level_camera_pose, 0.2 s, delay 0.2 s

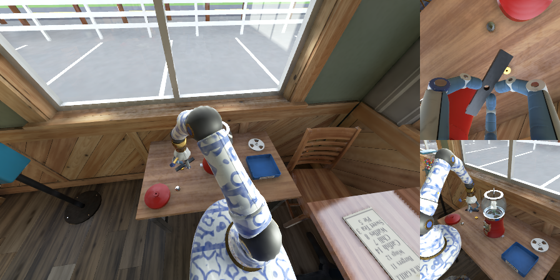R -155 737 456, -1 100 -1, -57 0 82, 23, tips 0 -23 132, 13 10 131, -14 11 130. Base. Head -7 49. Camera 882, 0 75 66, 100 0 0
R461684364499600499443500582023t500500500i500500500m500500500 B500500500 E500500

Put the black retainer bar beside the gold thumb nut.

R461708364499600499442500581008t500506497i499496499m502495498
